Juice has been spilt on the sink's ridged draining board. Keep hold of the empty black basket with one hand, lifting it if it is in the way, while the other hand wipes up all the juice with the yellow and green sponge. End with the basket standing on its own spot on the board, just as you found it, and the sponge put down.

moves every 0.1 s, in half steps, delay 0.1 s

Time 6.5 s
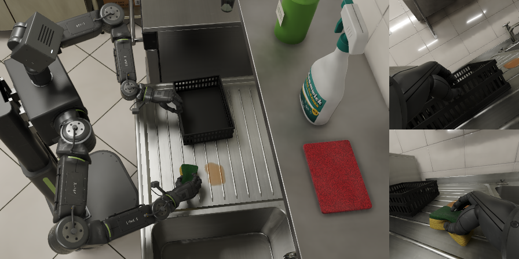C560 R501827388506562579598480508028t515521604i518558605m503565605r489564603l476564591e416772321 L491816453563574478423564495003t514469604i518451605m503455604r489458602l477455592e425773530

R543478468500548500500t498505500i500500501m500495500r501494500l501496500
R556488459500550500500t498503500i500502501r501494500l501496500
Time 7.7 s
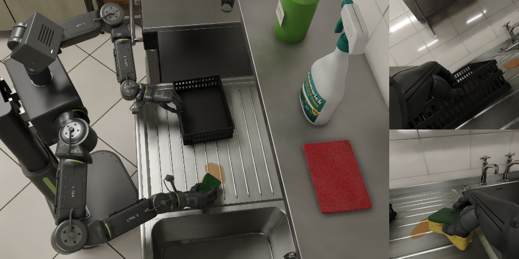C560 R518824377542562566590481461035t515513605i517558605m503563606r489559603l476557592e415781322 L491816453563574478423564495003t514469604i517452605m504456605r489458602l477455592e425773530

R500504504 L498498502500504498500
R506512508t497507499 L498498502500508498500
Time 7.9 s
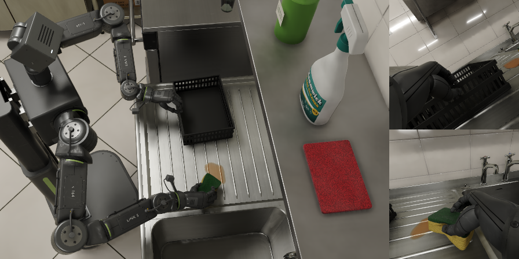C560 R518823376542562566590481461035t515513605i517558605m503563606r489559603l476557592e415781322 L491816453563574478423564495003t514469604i517452605m504456605r489458602l477456592e425773530

R513522517 L500498502500512498500
R517528525 L500498502500514500500
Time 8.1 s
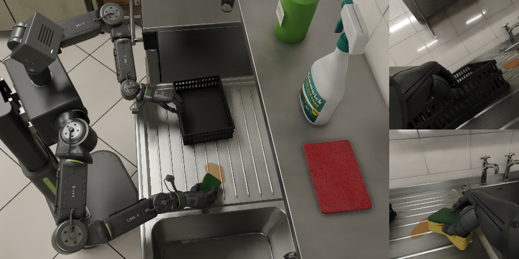C560 R519824377542562566590480461035t515513605i517558605m503563606r489559603l476557592e416782322 L491816453563574477423564496003t514469604i517452605m504456605r489458602l477456592e425773530

R512524537 L500498502500516500500
R504514548 L500498504500514500500
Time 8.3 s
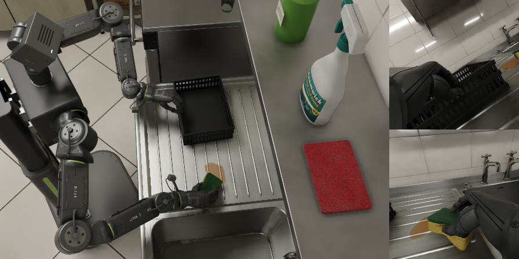C560 R520826379542562567590480461035t515513605i517558605m503563606r489559603l477557592e418784323 L491816453562574475423564499003t514469604i517452605m504456605r489458602l477456592e424773531

R497504556r501498499 L498498504500512498500
R493502560
